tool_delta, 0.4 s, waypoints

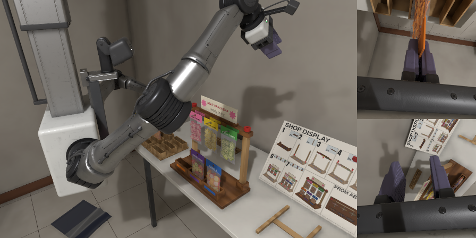R 266 141 737, 67 71 23, -23 49 -84, 38. L -161 647 1340, -20 94 28, -81 0 -59, 2. Camera 801, -2 44 90, 100 4 0

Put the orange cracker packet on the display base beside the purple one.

L490506440501502499498
